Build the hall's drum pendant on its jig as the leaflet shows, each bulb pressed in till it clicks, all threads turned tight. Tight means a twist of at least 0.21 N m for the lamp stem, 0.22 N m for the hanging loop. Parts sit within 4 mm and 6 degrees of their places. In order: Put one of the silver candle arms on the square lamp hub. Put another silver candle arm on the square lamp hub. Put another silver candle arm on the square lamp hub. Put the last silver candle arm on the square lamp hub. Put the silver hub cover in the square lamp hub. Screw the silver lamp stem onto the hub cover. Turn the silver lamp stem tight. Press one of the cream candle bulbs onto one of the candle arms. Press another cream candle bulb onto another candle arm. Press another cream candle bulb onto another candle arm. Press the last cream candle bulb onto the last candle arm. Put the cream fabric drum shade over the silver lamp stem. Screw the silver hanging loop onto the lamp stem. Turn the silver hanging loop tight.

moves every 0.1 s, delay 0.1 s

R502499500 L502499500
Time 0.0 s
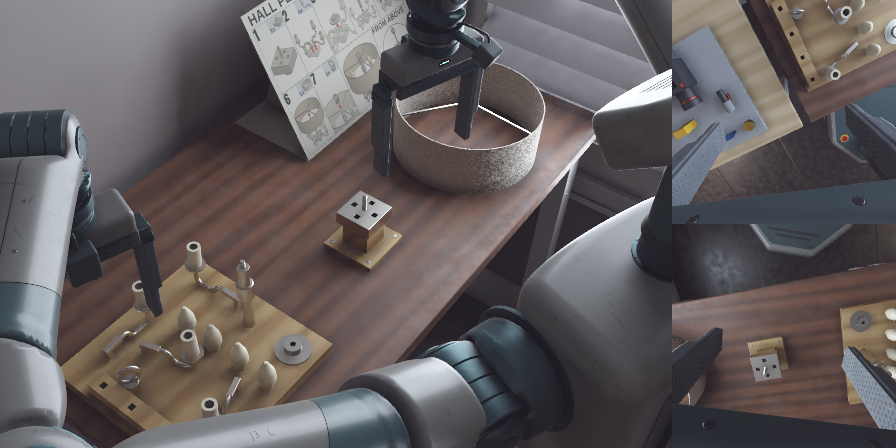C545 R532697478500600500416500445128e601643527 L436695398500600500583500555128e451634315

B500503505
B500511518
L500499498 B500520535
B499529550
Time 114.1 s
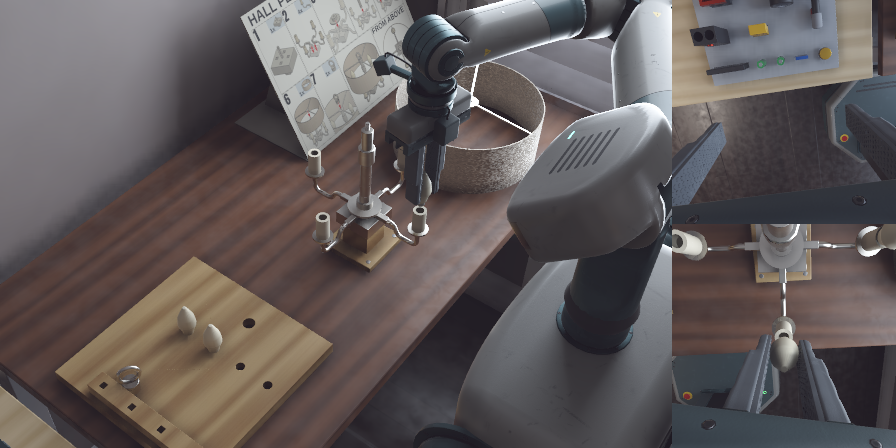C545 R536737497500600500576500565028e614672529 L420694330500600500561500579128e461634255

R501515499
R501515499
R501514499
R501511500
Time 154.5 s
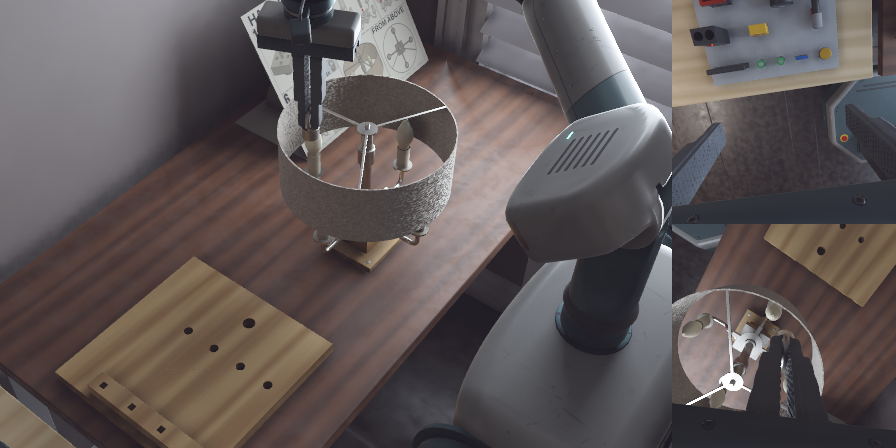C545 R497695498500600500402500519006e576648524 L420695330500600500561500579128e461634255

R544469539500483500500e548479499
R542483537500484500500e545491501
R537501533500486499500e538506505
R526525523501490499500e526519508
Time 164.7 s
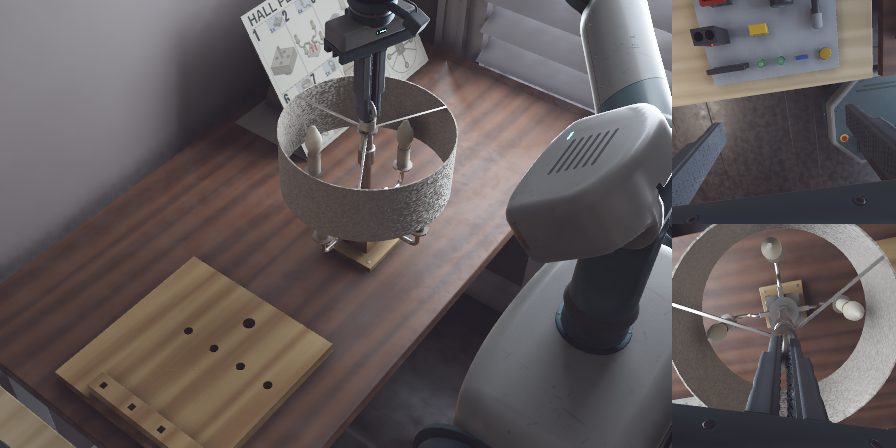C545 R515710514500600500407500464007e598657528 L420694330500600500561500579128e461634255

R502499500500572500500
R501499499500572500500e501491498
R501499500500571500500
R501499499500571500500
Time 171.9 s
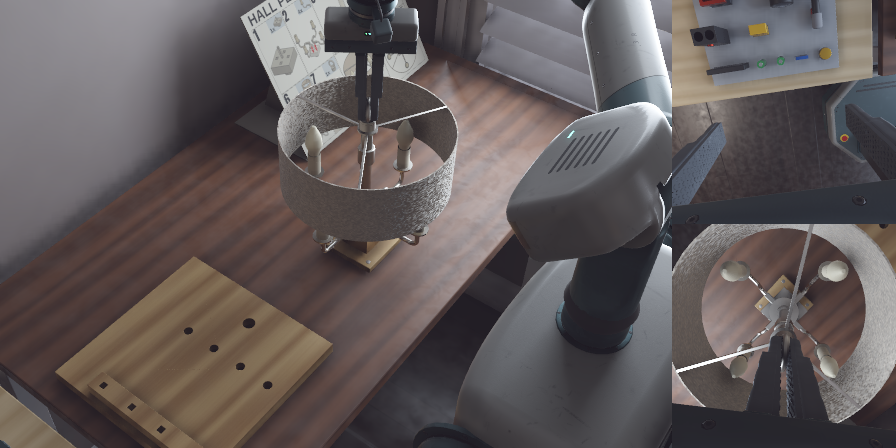C545 R515710514500600500403500525007e598655528 L420694330500600500561500579128e461634255

R502499500500571500500
R502499500500571500500e501490497
R501499500500571500500
R501499500500572500500e501490497
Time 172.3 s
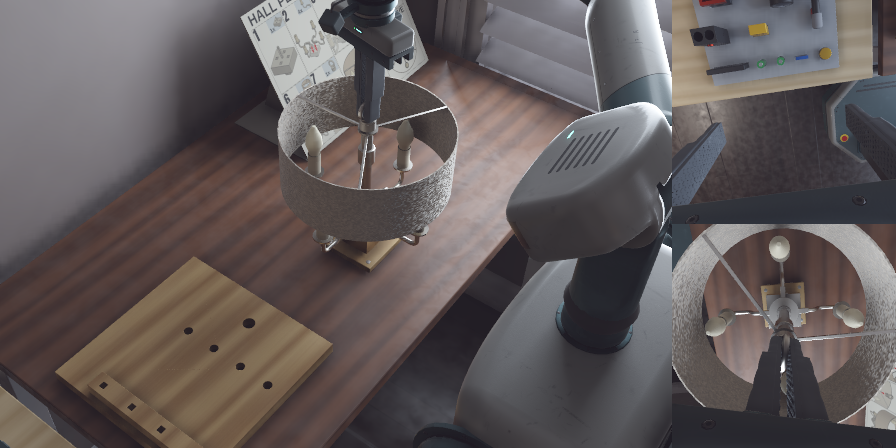C545 R515710514500600500455500589007e599652527 L420694330500600500561500579128e461634255

R501499500500572500500
R501499500500572500500e500489496
R501499500500571500500
R502499500500571500500
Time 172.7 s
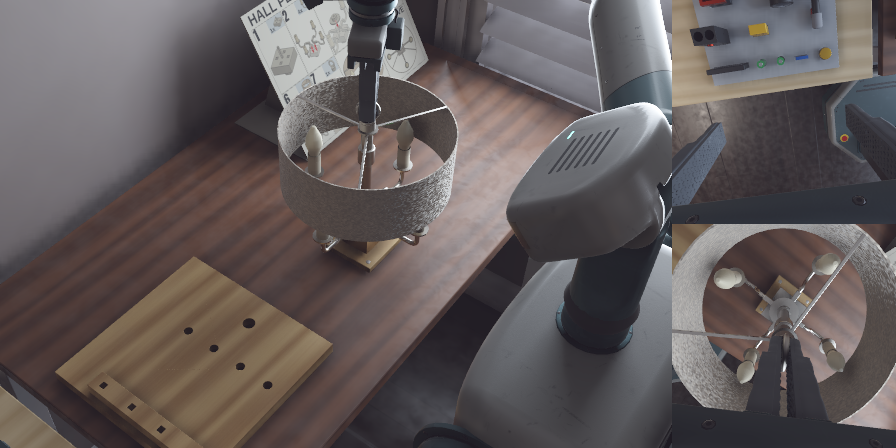C545 R515710514500600500538500592007e599648526 L420694330500600500561500579128e461634255

R502499500500571500500e500491497
R502499500500571500500
R501499500500571500500e499486495
R501499499500571500500
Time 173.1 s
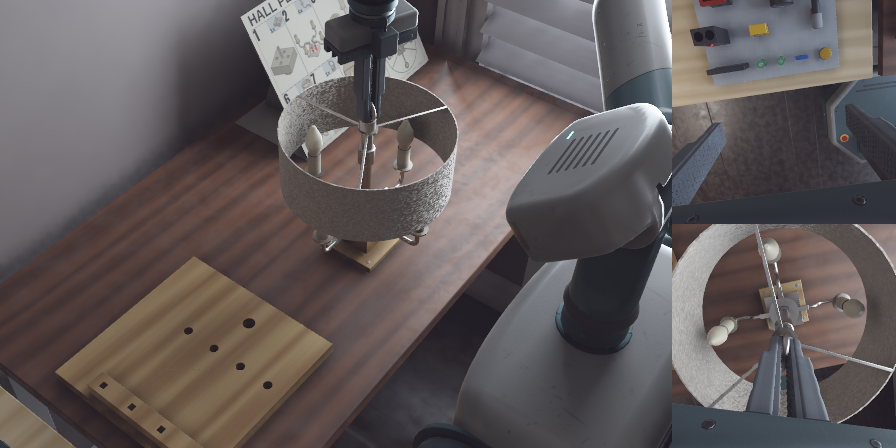C545 R515710514500600500595500532007e600645525 L420694330500600500561500579128e461634255

R501499499500571500500
R501499499500572500500
R501499500500572500500e498488495
R501499500500571500500
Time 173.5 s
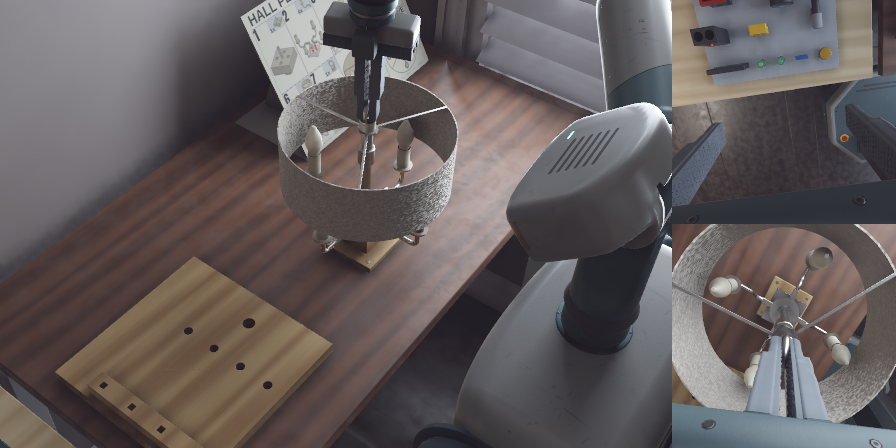C545 R515710514500600500586500450007e600641523 L420694330500600500561500579128e461634255

R501499500500562500500
R501499500500541500500
hold
hold
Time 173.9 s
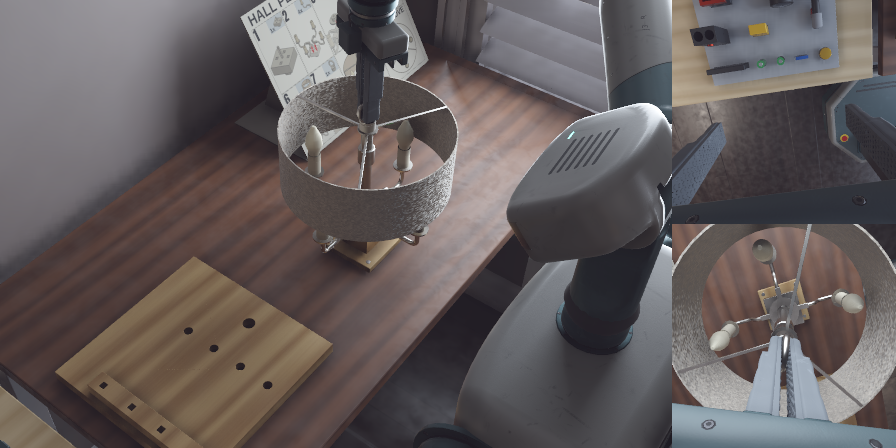C545 R515710514500600500538500407007e600639522 L420694330500600500561500579128e461634255

hold
hold
R501499500500500500540
R501499500500500500540
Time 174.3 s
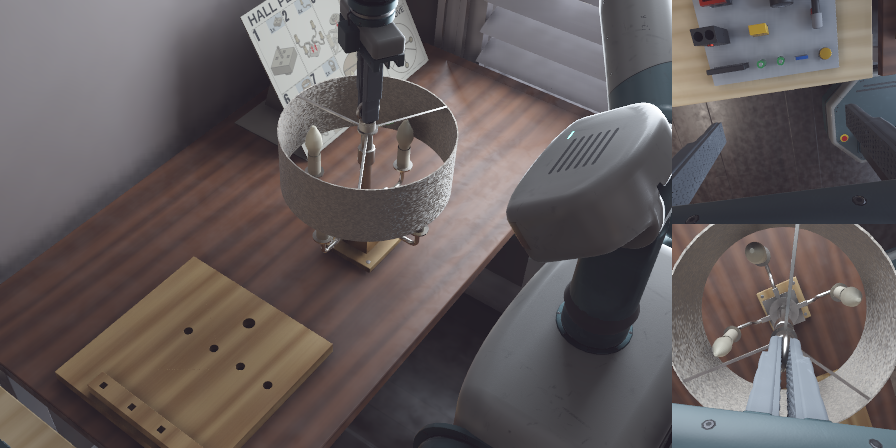C545 R515710514500600500536500407017e600638522 L420694330500600500561500579128e461634255

R501499499500500500531
hold
R502500499500491500500e498498499
R502499500500469500500
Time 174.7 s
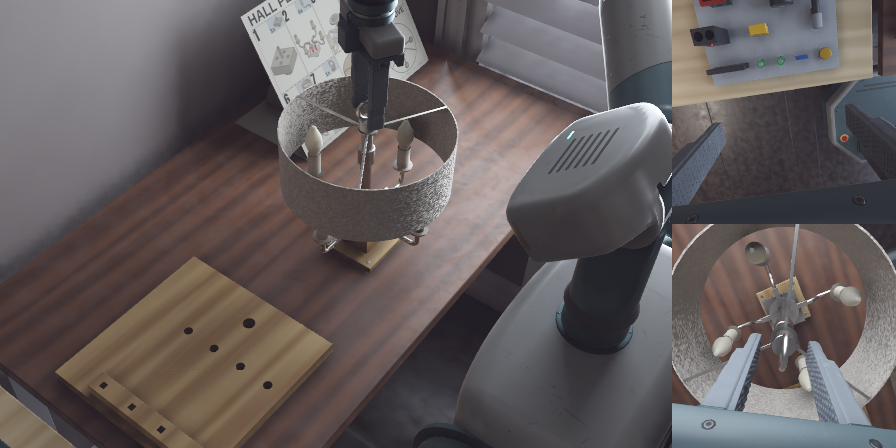C545 R515710514500600500538500407048e600638522 L420694330500600500561500579128e461634255

R501499500500448500500
R501499500500435500500
R501500500500430500500e498512505
R501500500500429500500
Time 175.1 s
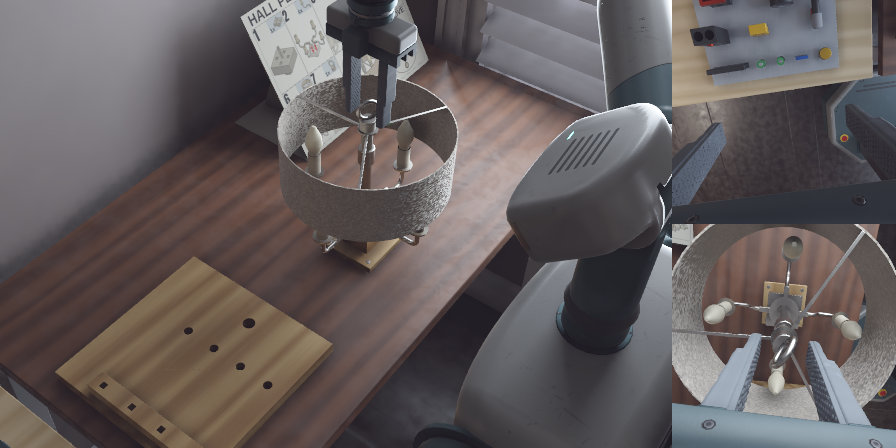C545 R515710514500600500588500452048e600642523 L420694330500600500561500579128e461634255

R502499500500429500500
R502499500500429500500e499511505
R501500500500429501500
R501500500500429501500
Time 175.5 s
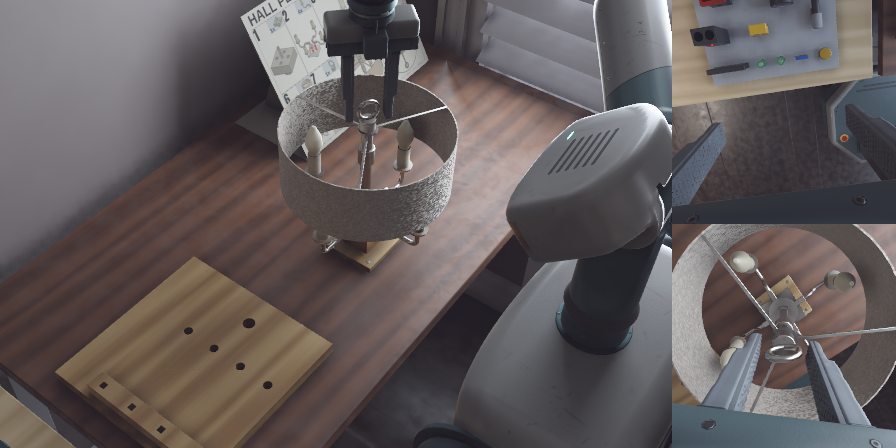C545 R515710514500600500594500535048e600646525 L420694330500600500561500579128e461634255

R501500500500429500500e497509503
R501499500500429500500
R501499499500429500500
R501499499500429500500e498509503
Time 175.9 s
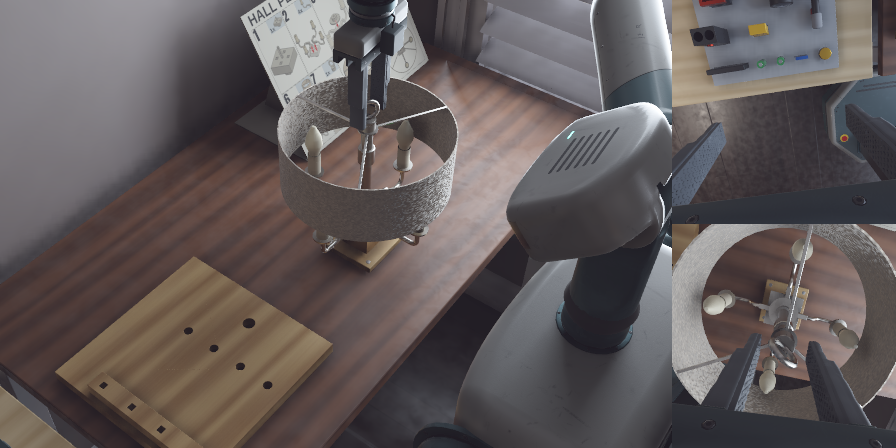C545 R515710514500600500535500594048e599649526 L420694330500600500561500579128e461634255

R501500500500429500500
R502499500500429500500
R501499500500429500500e498509503
R501499500500429500500
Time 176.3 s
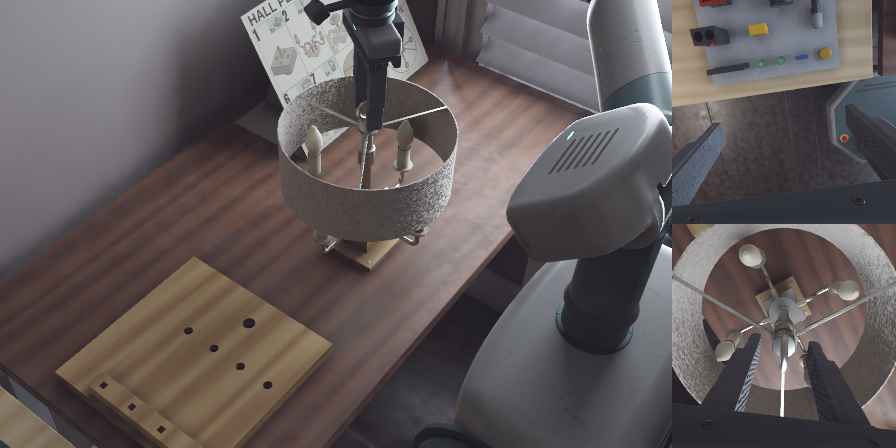C545 R515710514500600500453500588048e599652527 L420694330500600500561500579128e461634255

R501500499500428500500e497507502
R501500499500428500500
R501500499500429500500
R501499500500429500500e497507502
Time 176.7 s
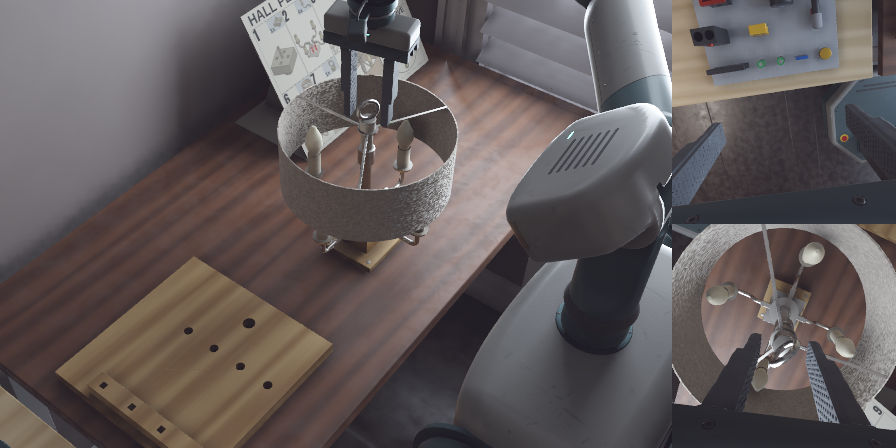C545 R515710514500600500402500522048e598655528 L420694330500600500561500579128e461634255

R501499500500429500500
R501499500500429500500
R501499500500429500500e497507502
R502500500500429500500
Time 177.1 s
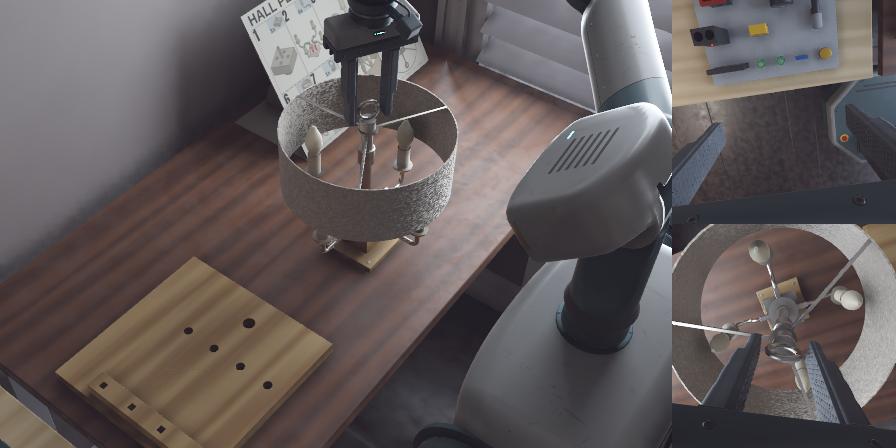C545 R515710514500600500419500441048e598658529 L420694330500600500561500579128e461634255

R501499500500429500500
R501500499500433500460e497505501
R501499499500452500460
R501499499501475500460
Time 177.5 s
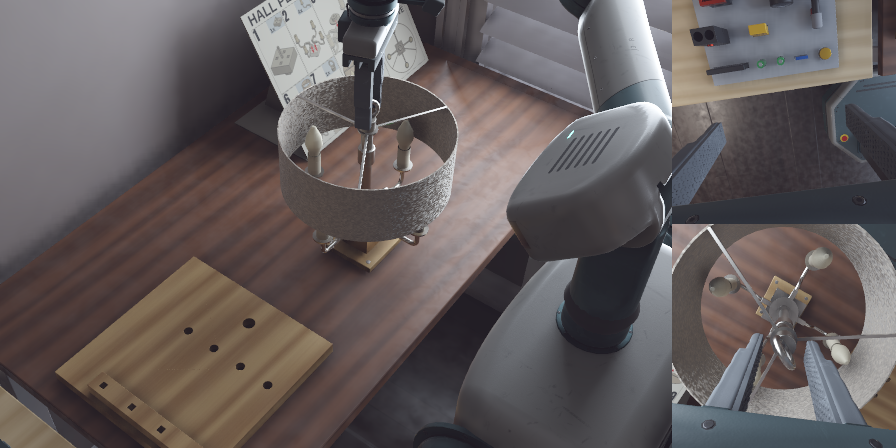C545 R515710514500600499484499401014e597660529 L420694330500600500561500579128e461634255

R502499500501492500493
hold
R501499500500500500500
hold
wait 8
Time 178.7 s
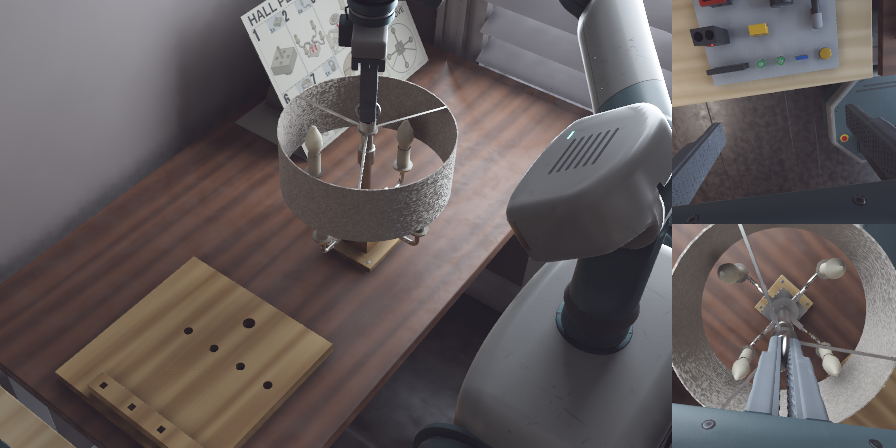C545 R515710514500600500491500400007e597660529 L420694330500600500561500579128e461634255

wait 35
R501499500500504500500
R501499500500524500500
R501499500500546500500
R502499500500563500500
R502499500500569500500e501492498
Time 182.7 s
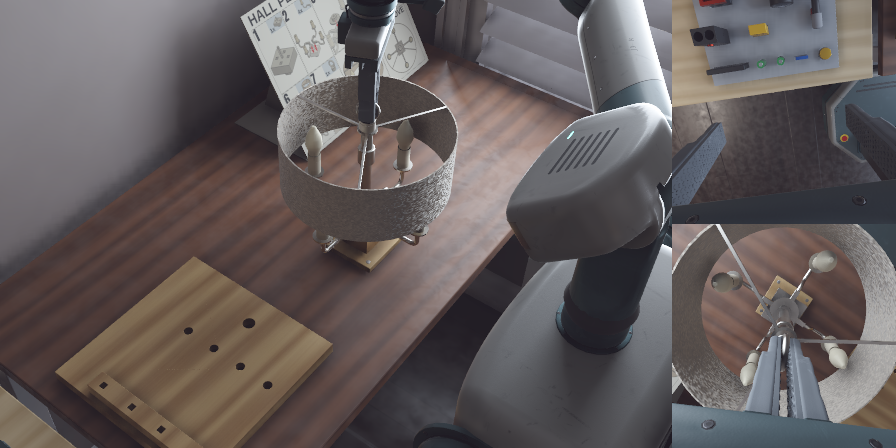C545 R515710514500600500459500409007e597659529 L420694330500600500561500579128e461634255

R502499500500571500500
R501499500500571500500
R501499500500571500500e500492498
R501499500500571500500
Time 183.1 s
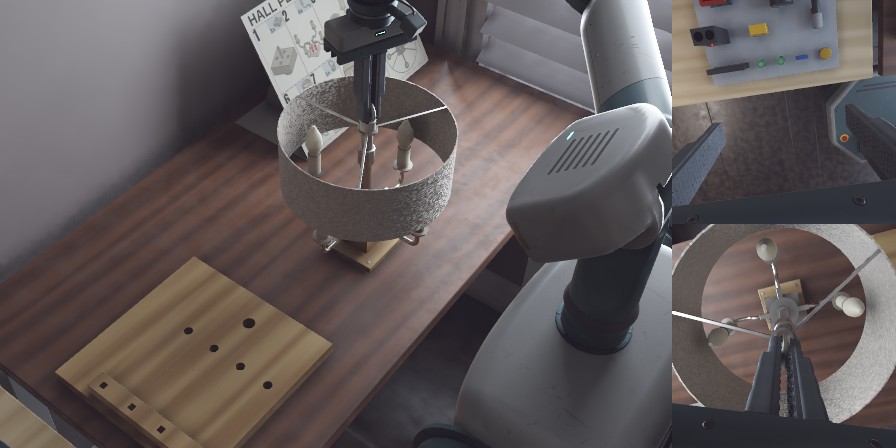C545 R515710514500600500405500470007e598657528 L420694330500600500561500579128e461634255

R501499500500572500500
R501499500500572500500e501491498
R501499500500571500500
R501499500500571500500
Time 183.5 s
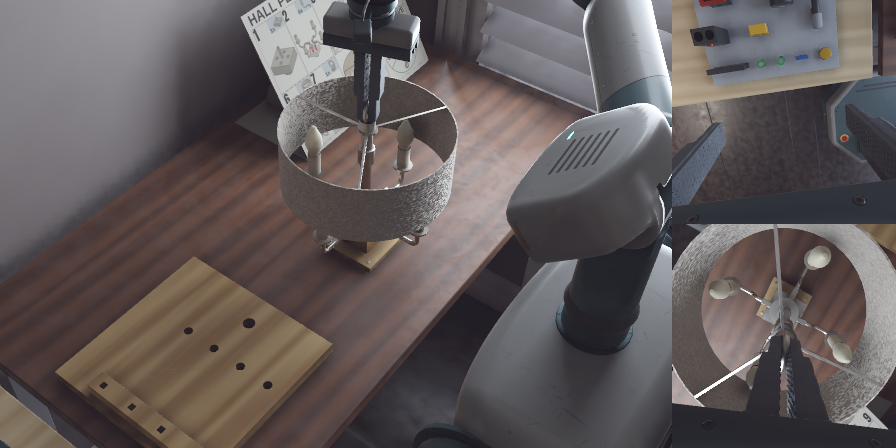C545 R515710514500600500415500553007e599654528 L420694330500600500561500579128e461634255

R501499500500571500500e501491497
R501499500500571500500
R502499500500571500500
R501499500500572500500e500490497
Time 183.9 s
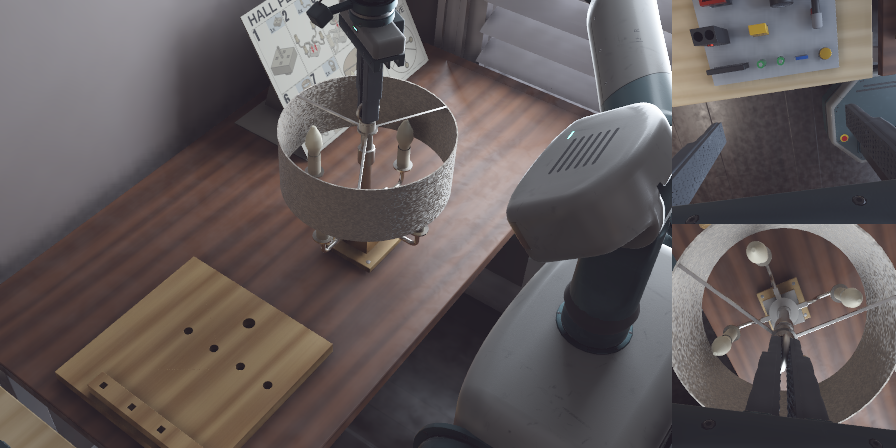C545 R515710514500600500483500599007e599651527 L420695330500600500561500579128e461634255

R501499500500572500500
R501499500500571500500
R501499500500571500500e500489496
R501499500500571500500
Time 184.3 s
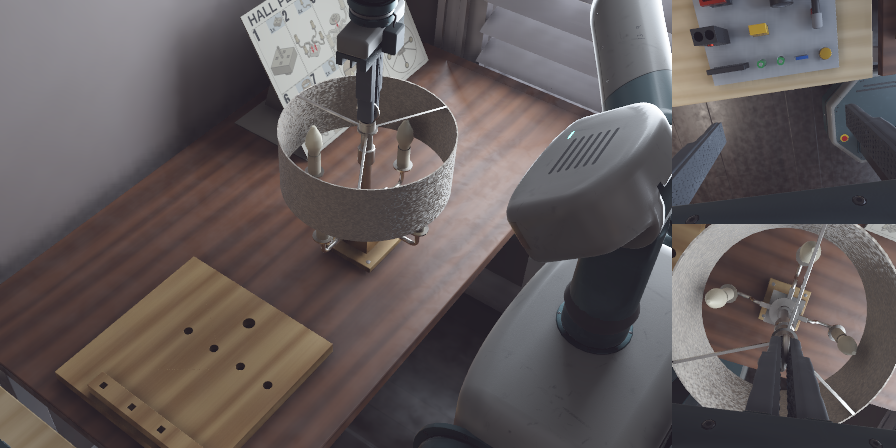C545 R515710514500600500563500577007e600648526 L420694330500600500561500579128e461634255

R502499500500572500500
R501499500500571500500e500489496
R501499500500571500500
R501499500500571500500
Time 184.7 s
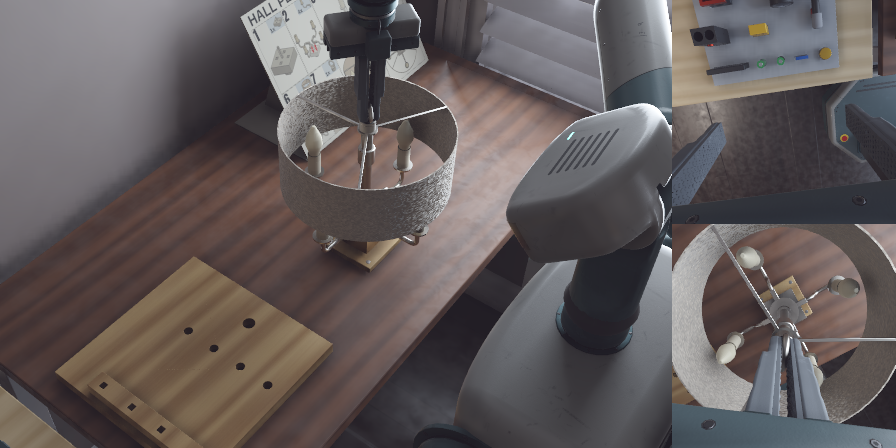C545 R515710514500600500600500503007e600644524 L420694330500600500561500579128e461634255

R501499500500572500500e499487495
R501499500500572500500
R501499500500571500500
R501499500500554500500
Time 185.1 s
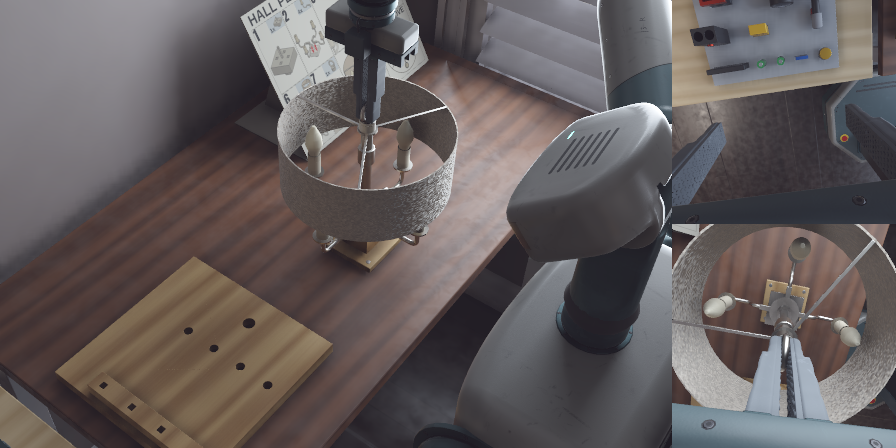C545 R515710514500600500568500426007e600640523 L420694330500600500561500579128e461634255

R501499500500531500500
hold
hold
hold
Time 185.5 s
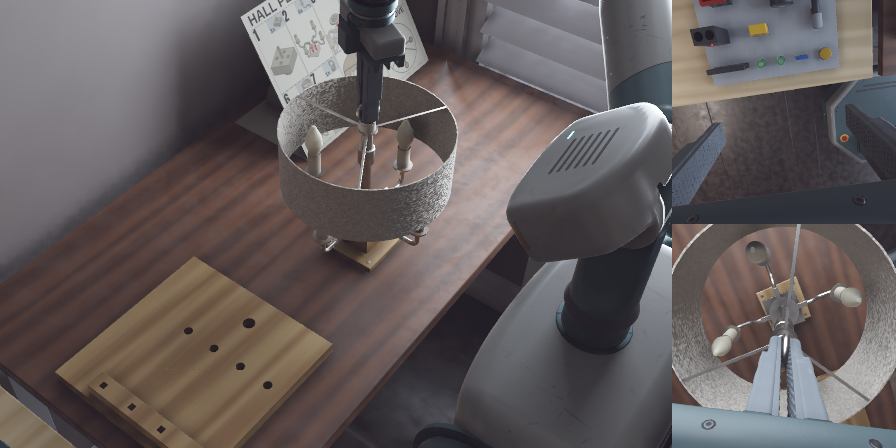C545 R515710514500600500536500407007e600639522 L420694330500600500561500579128e461634255

hold
R502499500500500500540
R502499500500500500540
R501499500500500500527
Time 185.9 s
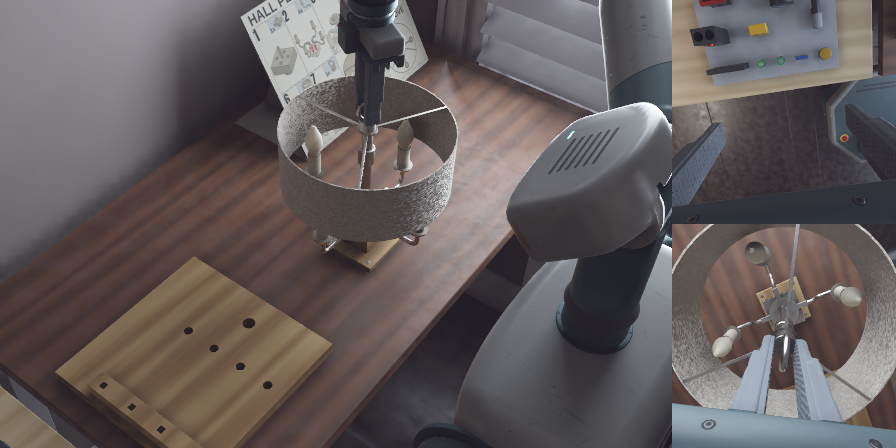C545 R515710514500600500536500407047e600639522 L420694330500600500561500579128e461634255

hold
R501499499500493500500
R501500499500472500500e498503501
R502500499500450500500
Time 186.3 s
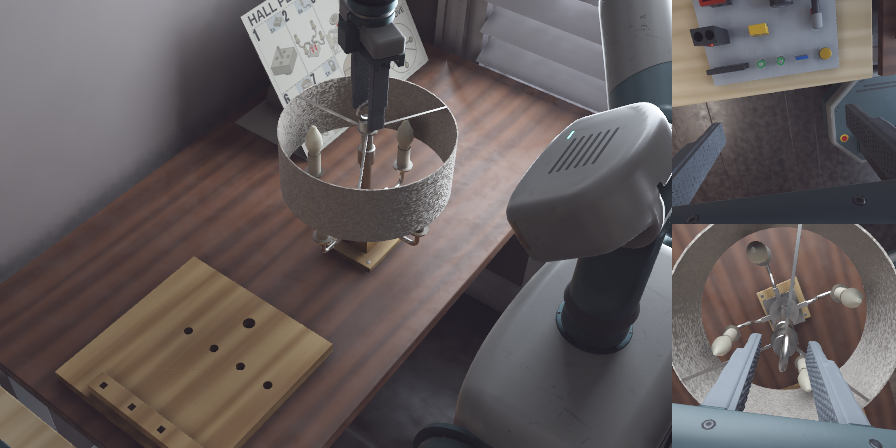C545 R515710514500600500545500411048e600639522 L420694330500600500561500579128e461634255

R502500500500435500500
R502499500500430500500e498511505
R501499500500429500500
R501499500500429501500
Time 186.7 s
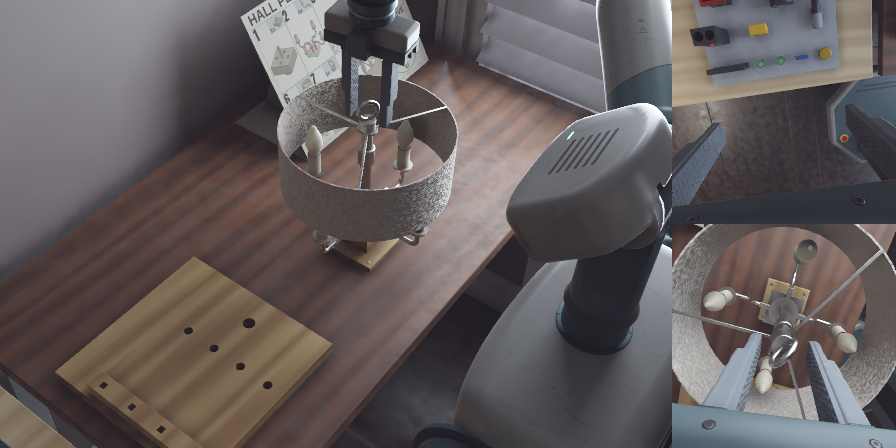C545 R515710514500600500595500470048e600643524 L420694330500600500561500579128e461634255

R501500500500429501500e498511504
R501500500500429501500
R501499500500429500500
R501499500500429500500e497508503
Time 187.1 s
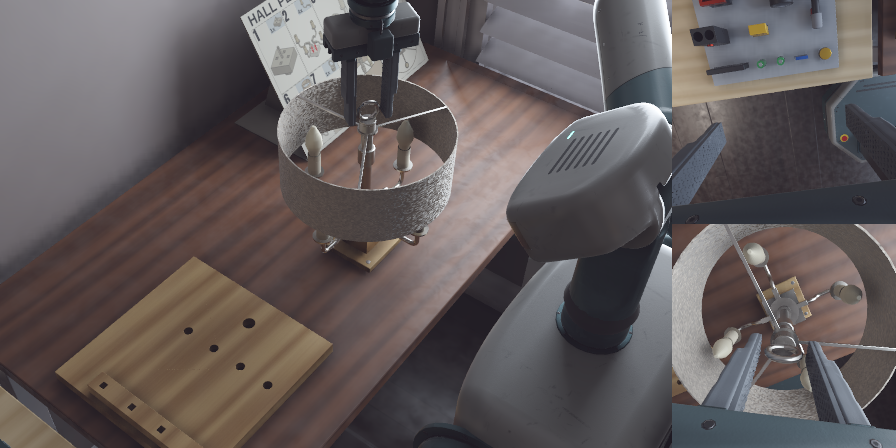C545 R515710514500600500585500552048e600647525 L420694330500600500561500579128e461634255

R501499500500429500500
R501499500500429500460
R501499499500444501460
R501500499500467501460
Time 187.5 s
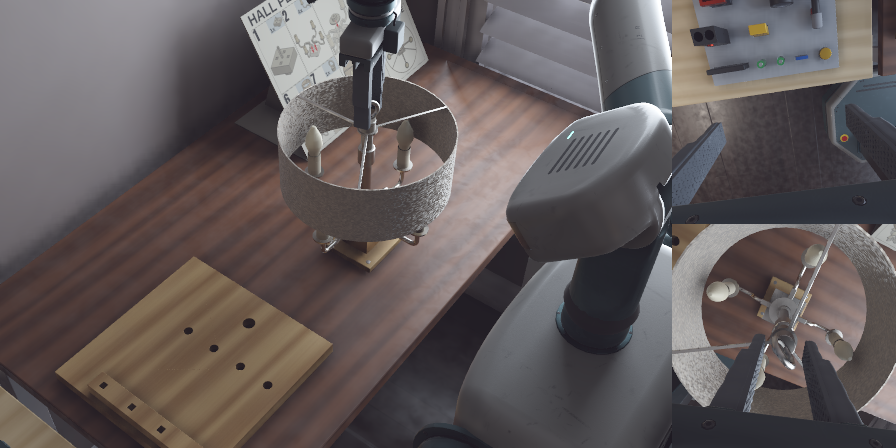C545 R515710514500600500520500598011e599650526 L420694330500600500561500579128e461634255

R502500500
hold
R502500500500514500500
R502500500500538500500e499494498
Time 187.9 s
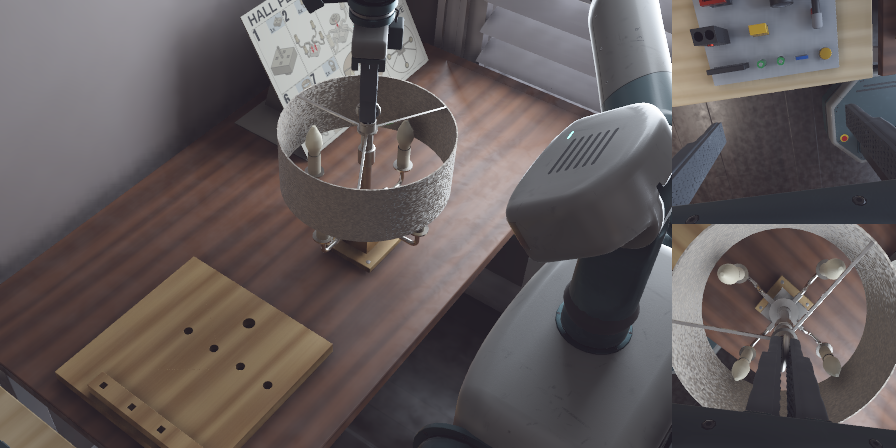C545 R515710514500600500513500599007e599651527 L420694330500600500561500579128e461634255

R502500500500559500500
R502500500500569500500e499488496
R501500499500572500500
R501500500500573500500
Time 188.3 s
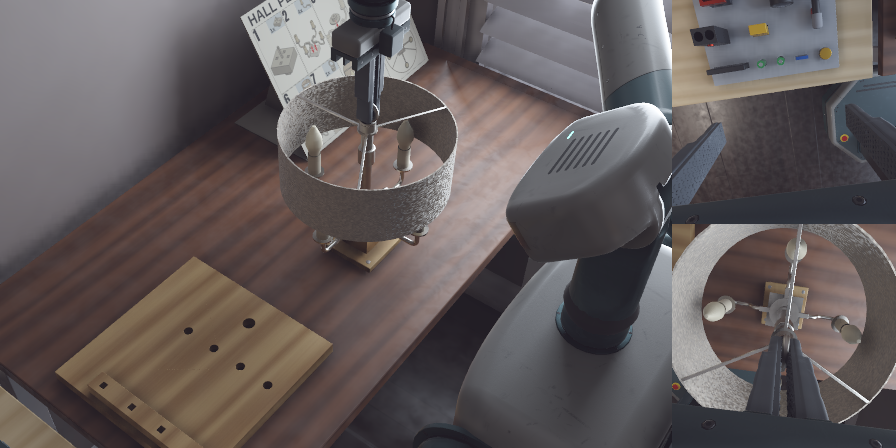C545 R515710514500600500577500564007e600647526 L420694330500600500561500579128e461634255

R501500500500573500500e499489496
R501500500500573500500
R502500499500573500500
R501500499500573500500e499488495
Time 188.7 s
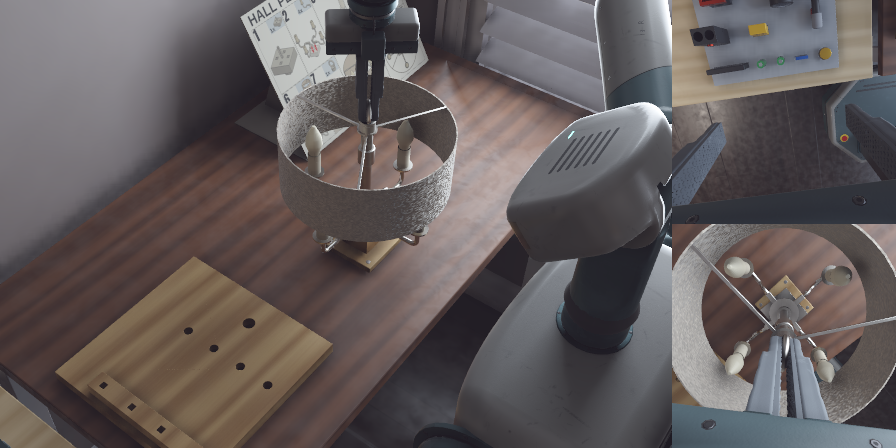C545 R515710514500600500598500482007e600644524 L420694330500600500561500579128e461634255

R501500499500558500500
R501500500500534500500
R501500500
R501500500500505500500
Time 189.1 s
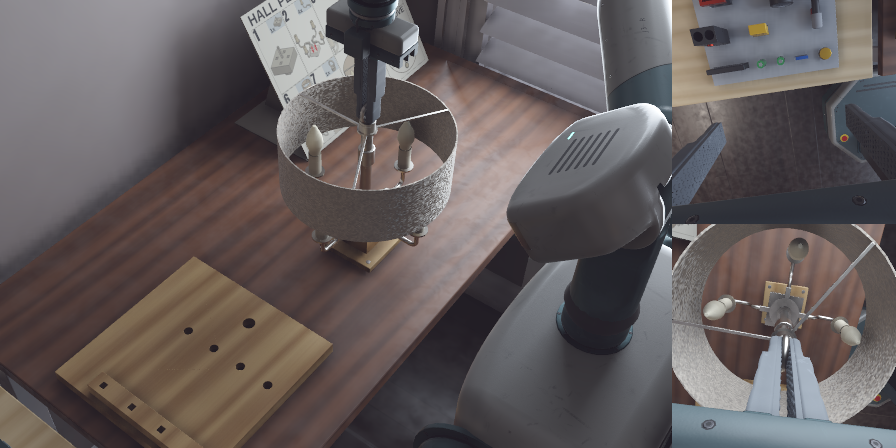C545 R515710514500600500578500437007e600641523 L420694330500600500561500579128e461634255

hold
hold
R501500500500502500523
hold
hold
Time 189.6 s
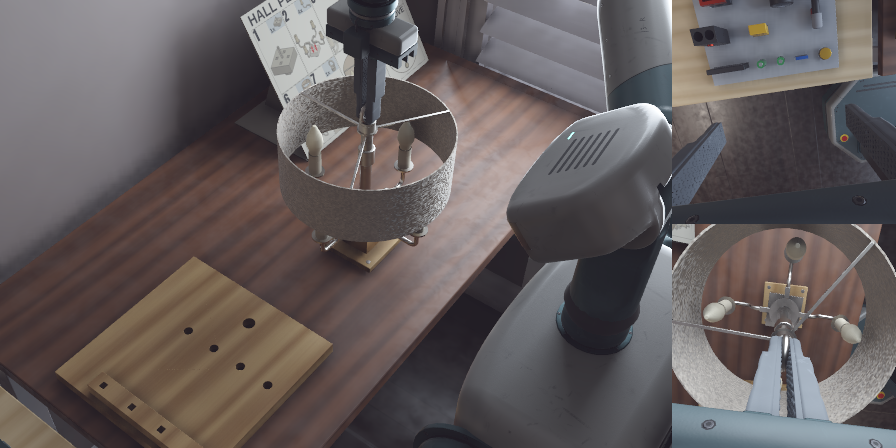C545 R515710514500600500577500436023e600641523 L420694330500600500561500579128e461634255

hold
R501496499
R501487499
R501474499
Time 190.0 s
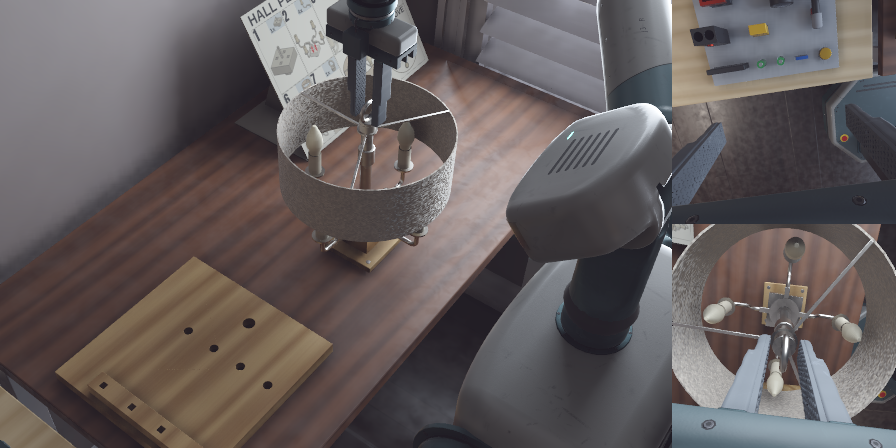C545 R515710514500600500576500435030e600641523 L420694330500600500561500579128e461634255

R502456499500500500503
R507444496500500500527e503477489
R519446486e513478489
R530456477500499500513e523484490
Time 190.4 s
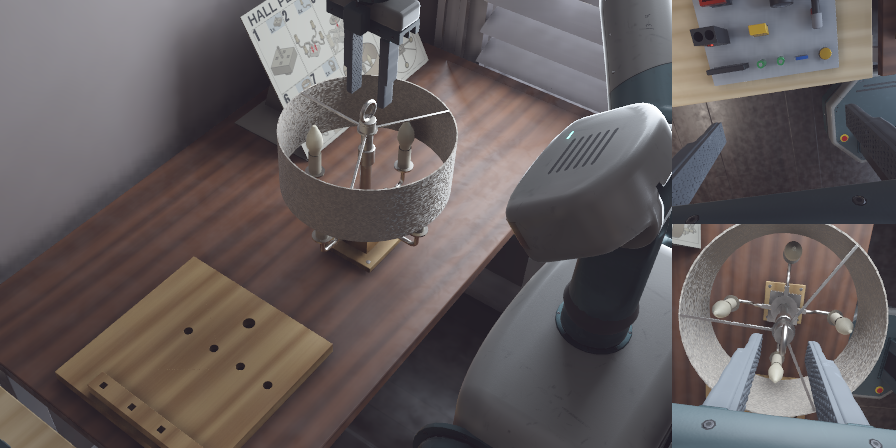C545 R516695513500600500576500435057e602634520 L420694330500600500561500579128e461634255

R534472475
R529484480
R518493488
hold
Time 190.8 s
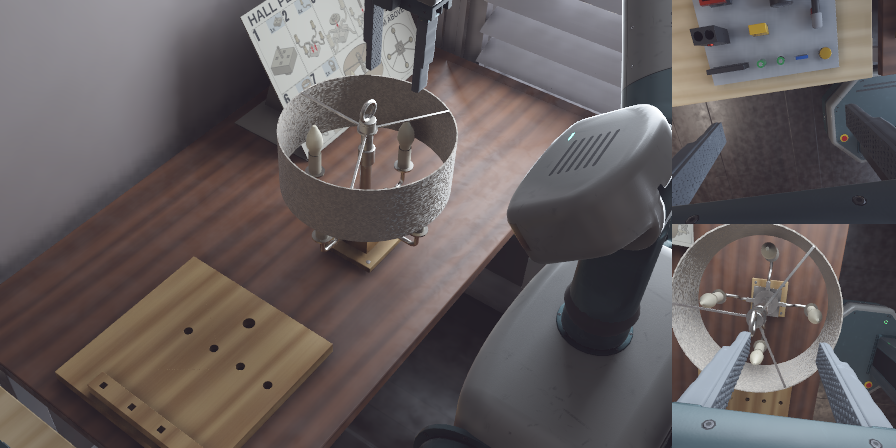C545 R526686506499600501577501436070e610632518 L420694329500600500561500579128e461634255

hold
hold
hold
hold
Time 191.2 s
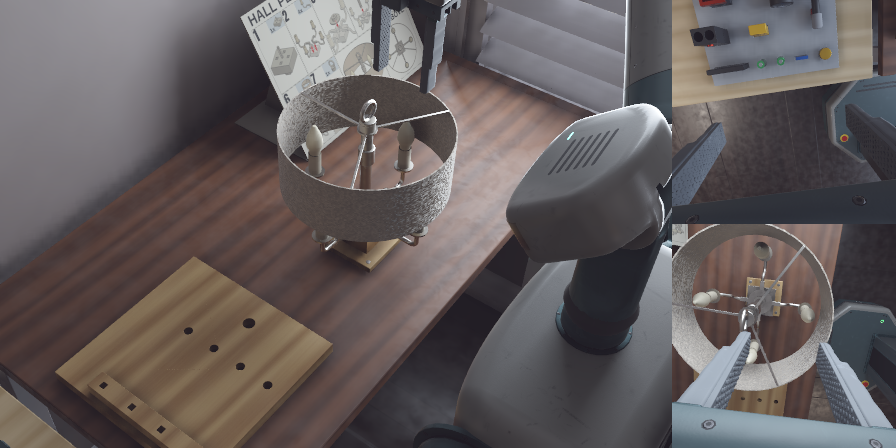C545 R527685505500600500577500436070e610632518 L420694330500600500561500579128e461634255

hold
hold
hold
hold
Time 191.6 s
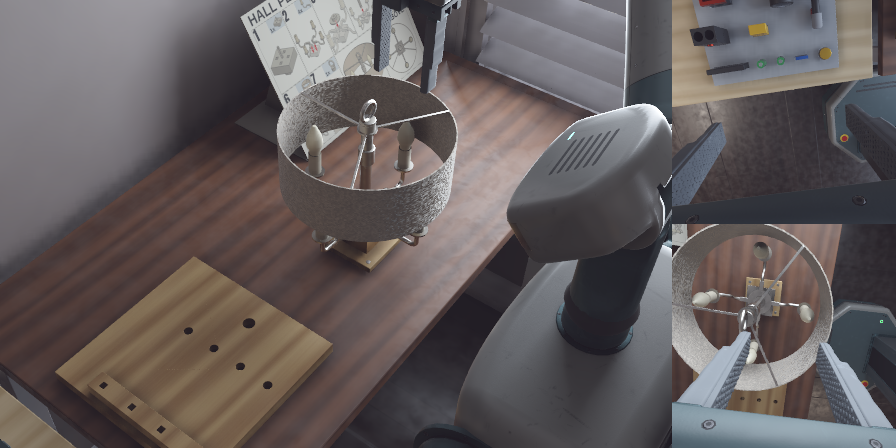C545 R527686505500600500577500436070e610632518 L420694330500600500561500579128e461634255

hold
hold
hold
hold
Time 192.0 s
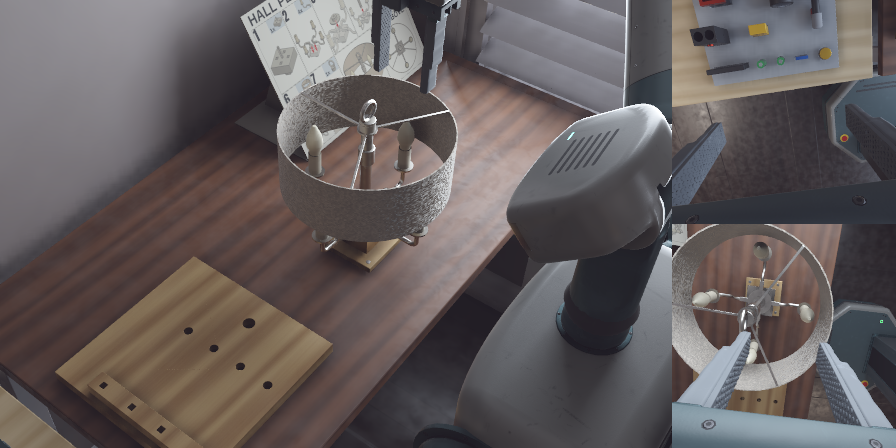C545 R527686505500600500577500436070e610632518 L420694330500600500561500579128e461634255

done
